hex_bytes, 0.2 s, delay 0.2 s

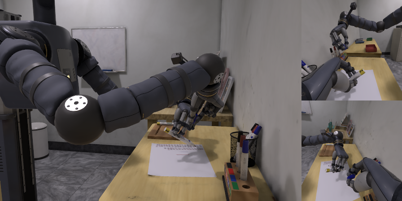R 131 180 753, -31 88 35, 64 -8 77, 5, tips 16 36 124, 24 56 126, 6 57 125, -10 43 56, -22 42 51. L 89 258 859, -40 80 -44, -37 30 88, 11, tips 16 -34 124, 24 -60 125, 7 -59 125, -10 -43 56, -22 -41 51. Base. Camera 354, 0 16 99, 100 0 0

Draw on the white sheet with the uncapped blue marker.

800800800800800800FFF8008008008008008008008008008008008008008008007E580B7FD8248E1769FFF800800800800800800800800800800800800800800800800800800
